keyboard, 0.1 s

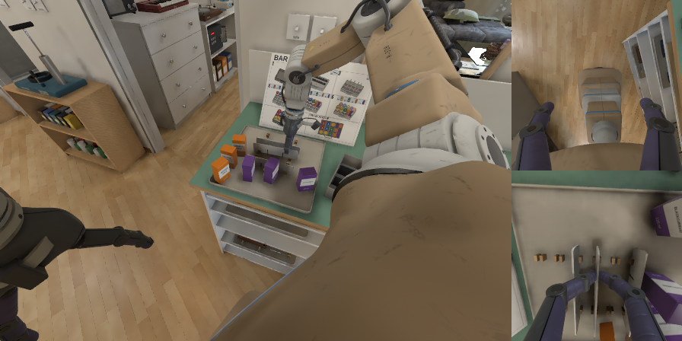R 121 506 558, 0 100 0, -35 0 -94, 0, tips 0 -6 145, 0 7 146. L -215 299 66, 0 100 0, 64 0 77, 126, tips 0 75 146, 0 -74 147. Base. Head -50 48. Camera 564, 0 75 67, 100 0 0

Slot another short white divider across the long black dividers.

R> d5 r18 s2 q1
